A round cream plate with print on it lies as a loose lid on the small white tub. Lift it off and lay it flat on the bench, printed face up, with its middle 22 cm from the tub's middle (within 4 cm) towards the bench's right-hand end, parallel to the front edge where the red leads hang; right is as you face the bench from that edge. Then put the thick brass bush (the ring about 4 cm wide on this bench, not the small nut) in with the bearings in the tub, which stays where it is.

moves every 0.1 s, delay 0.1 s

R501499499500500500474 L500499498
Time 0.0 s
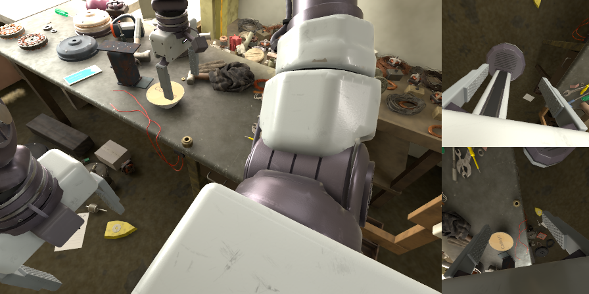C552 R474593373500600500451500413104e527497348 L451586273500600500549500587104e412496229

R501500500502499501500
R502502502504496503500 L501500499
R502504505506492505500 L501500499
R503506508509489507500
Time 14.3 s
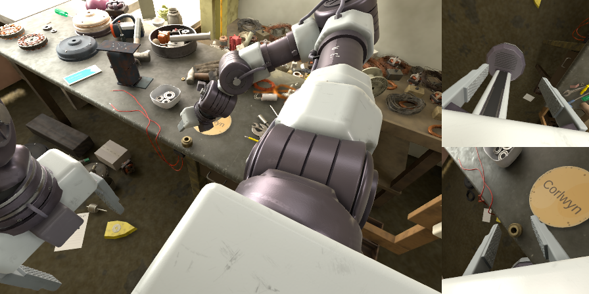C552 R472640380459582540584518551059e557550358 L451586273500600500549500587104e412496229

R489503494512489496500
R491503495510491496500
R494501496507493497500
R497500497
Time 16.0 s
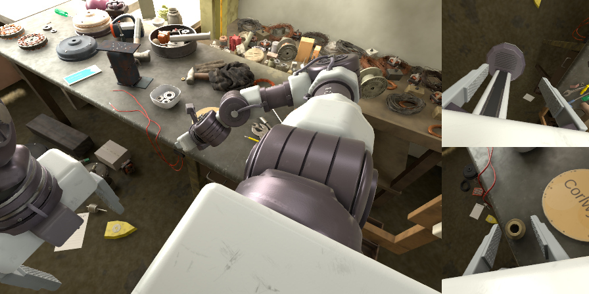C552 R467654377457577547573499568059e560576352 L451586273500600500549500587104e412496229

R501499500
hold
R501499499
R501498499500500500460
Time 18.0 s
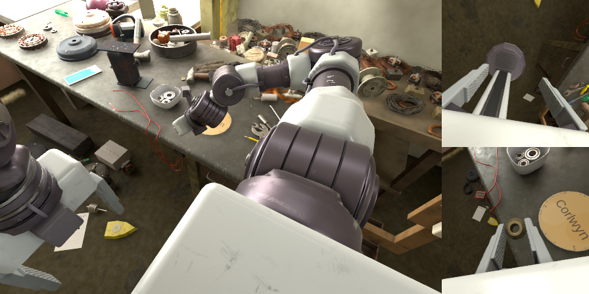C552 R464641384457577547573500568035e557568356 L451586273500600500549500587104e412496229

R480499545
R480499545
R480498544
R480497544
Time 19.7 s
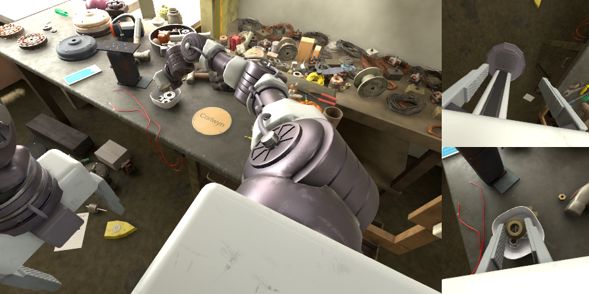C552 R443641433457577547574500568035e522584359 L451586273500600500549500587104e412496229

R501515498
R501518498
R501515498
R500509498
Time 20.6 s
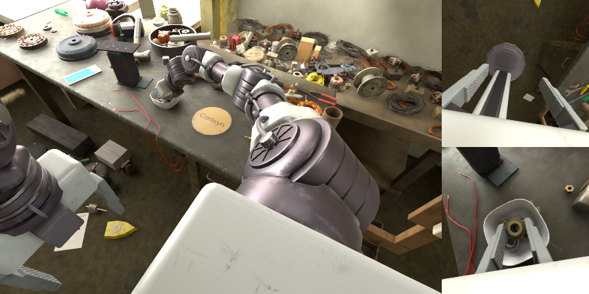C552 R443650433456577547573500568035e521587358 L451586273500600500549500587104e412496229

hold
hold
hold
R500497498
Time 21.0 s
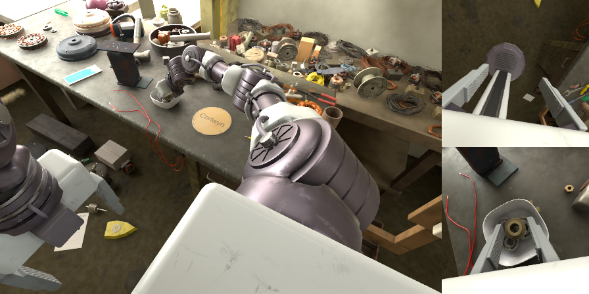C552 R443650433457577547573500568046e520587358 L451586273500600500549500587104e412496229

R501494498
R502489498
R503481496
R504473494
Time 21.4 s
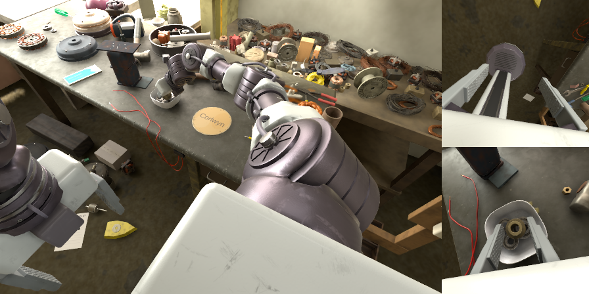C552 R443647433457577547574500568046e521586358 L451586273500600500549500587104e412496229

R508466491e512491503
R510463488
R511464487
R510470488
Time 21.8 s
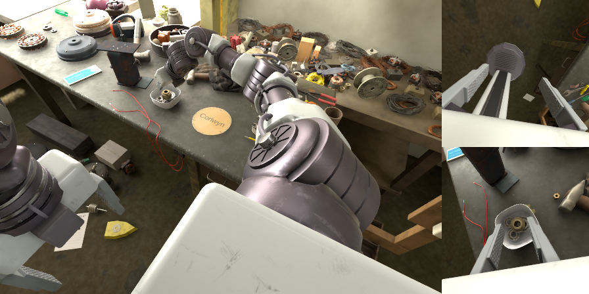C552 R446634430457577547574500568046e527583359 L451586273500600500549500587104e412496229

R507478491
R505486494
hold
hold
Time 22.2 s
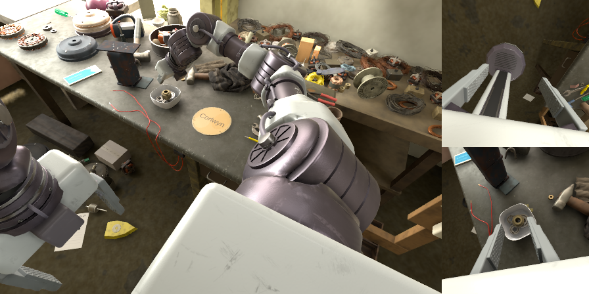C552 R449626427457577547574500568046e531579360 L451586273500600500549500587104e412496229

hold
hold
hold
hold
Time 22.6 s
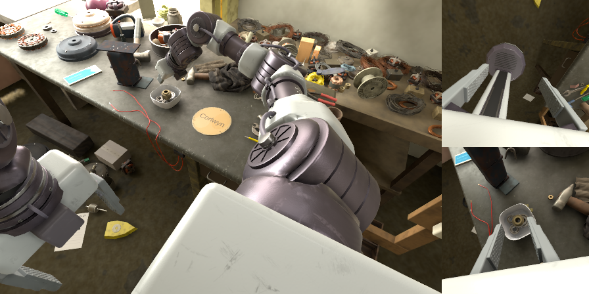C552 R449626427457577547573500568046e531578360 L451586273500600500549500587104e412496229

hold
hold
hold
hold
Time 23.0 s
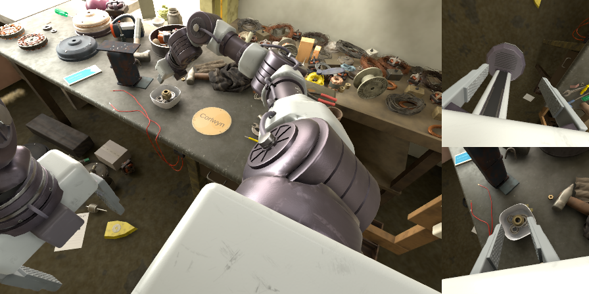C552 R449626427457577547573500568046e531578360 L451586273500600500549500587104e412496229

done
